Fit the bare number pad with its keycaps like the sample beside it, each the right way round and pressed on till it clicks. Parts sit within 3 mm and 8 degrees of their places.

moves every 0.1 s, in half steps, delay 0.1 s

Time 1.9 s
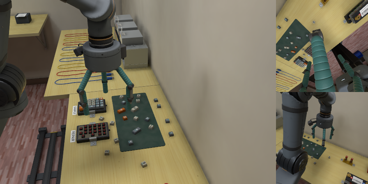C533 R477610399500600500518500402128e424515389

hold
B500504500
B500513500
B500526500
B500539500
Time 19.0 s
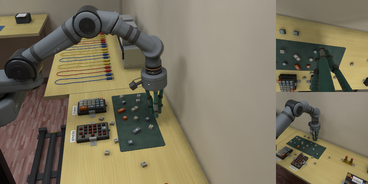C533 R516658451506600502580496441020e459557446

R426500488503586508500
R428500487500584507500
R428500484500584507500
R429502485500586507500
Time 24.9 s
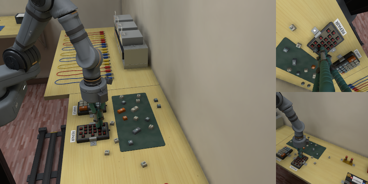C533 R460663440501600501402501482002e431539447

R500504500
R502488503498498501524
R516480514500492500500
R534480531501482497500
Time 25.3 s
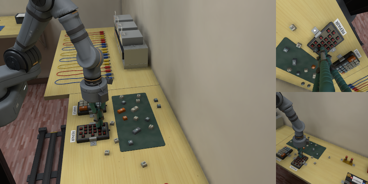C533 R461661440500600500402500480006e430538449

R559490553500470496500
R582498569501460494500
R590502578501456494500
R590500578501454494500
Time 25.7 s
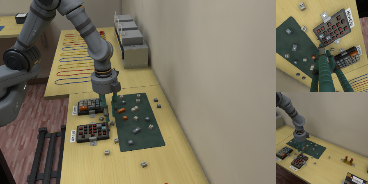C533 R475659453503600501410503457030e436541456

R590500578502454492500
R591500577502454492500
R591500577500454493500
R591502577499454491500
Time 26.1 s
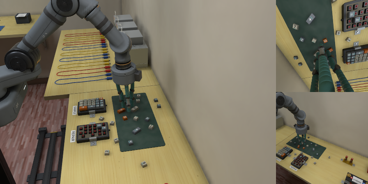C533 R495659470506600502430506429030e446549464

R591510577501456490500
R590520575501456490500
R583524568499460491500
R570524558500466493500
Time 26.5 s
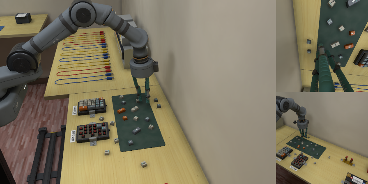C533 R514662487510599504458508409030e457564471

R549518540500476493500
R530510521501486494500
R515504509501494497500
hold
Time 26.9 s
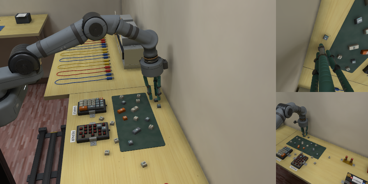C533 R523665495512599505473508404030e461573473

hold
hold
R498506501502500499497
R498514501
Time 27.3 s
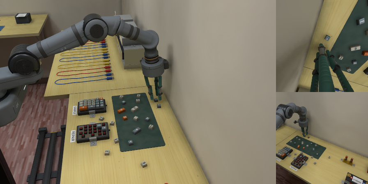C533 R523666495513599506474509404030e461573473

R500516500
R502514499
R502510499
R500504500500500500491
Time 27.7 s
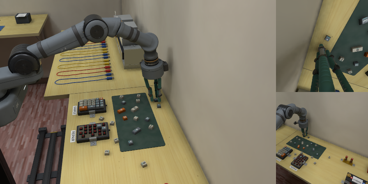C533 R523669495513599506474509404027e461574473

hold
R500500500
hold
R500498500
